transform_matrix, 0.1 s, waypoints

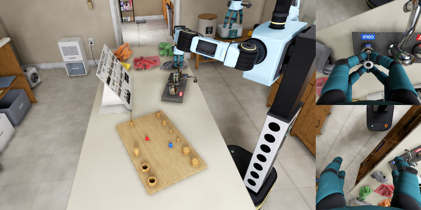R 363 -194 368, 0 0 -100, 0 100 0, 112, tips 19 -66 131, 19 66 131, -19 66 131, -19 -66 131. L 560 83 131, 0 1 -100, -53 85 1, 3, tips 18 10 130, 19 -9 130, -19 -10 131, -19 10 131. Base. Camera -259 1073 767, 58 -55 -61, -71 -70 -4
right matrix: -1.000 0.000 -0.002 0.363 0.000 1.000 0.002 -0.194 0.002 0.002 -1.000 0.368; gripper: 0.112; thumb: 0.019 -0.066 0.131; index: 0.019 0.066 0.131; middle: -0.019 0.066 0.131; ring: -0.019 -0.066 0.131
left matrix: -0.851 -0.526 -0.003 0.560 -0.526 0.851 0.006 0.083 -0.001 0.006 -1.000 0.131; gripper: 0.003; thumb: 0.018 0.010 0.130; index: 0.019 -0.009 0.130; middle: -0.019 -0.010 0.131; ring: -0.019 0.010 0.131
base: 0.000 0.000 0.000

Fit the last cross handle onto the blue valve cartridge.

right matrix: -1.000 0.000 0.000 0.363 0.000 1.000 0.002 -0.194 0.000 0.002 -1.000 0.368
left matrix: -0.850 -0.526 -0.004 0.560 -0.526 0.850 0.006 0.083 0.000 0.007 -1.000 0.127; gripper: 0.000; thumb: 0.018 0.004 0.127; index: 0.019 0.003 0.125; middle: -0.019 0.001 0.126; ring: -0.019 -0.002 0.125
